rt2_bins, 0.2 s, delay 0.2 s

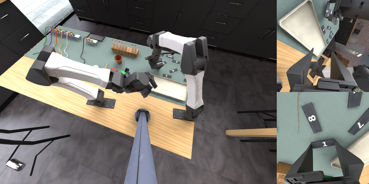R 427 -64 26, -3 5 -100, -84 -54 0, 69. L 211 -8 143, 50 -65 -58, 35 -46 82, 56. Camera -101 9 622, 41 6 -91, 16 -99 0

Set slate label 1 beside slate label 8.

0 128 128 126 128 128 128 55 128 128 128 128 128 128 65
